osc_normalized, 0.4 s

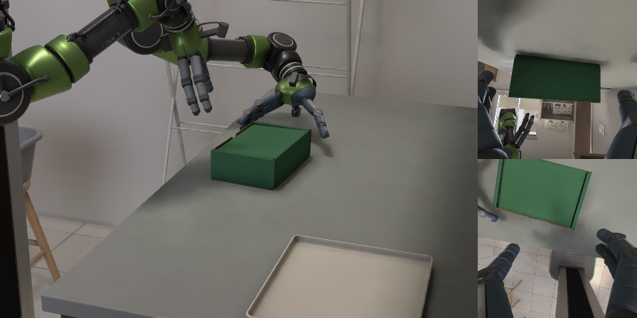R 333 129 160, 29 9 -95, 16 -99 -4, 110, tips 0 -64 146, 12 63 147, -12 63 147. L 458 298 46, -9 -83 -56, 99 -11 0, 126, tips 0 92 135, 12 -89 137, -12 -90 136. Base. Camera 721 -1247 558, -21 91 -35, 97 23 2

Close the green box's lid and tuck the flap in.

[-0.143, -0.171, 0.078, 0.000, 0.000, 0.000, -0.75, 0.000, 0.000, 0.000, 0.000, 0.000, 0.000, 0.000, 0.000, 0.000, 0.027, 0.257, 0.174, 0.000, 0.000, 0.000, -1.00, 0.000, 0.000, 0.000, 0.000, 0.000, 0.000, 0.000, 0.003, 0.006, 0.000, 0.000, 0.000]
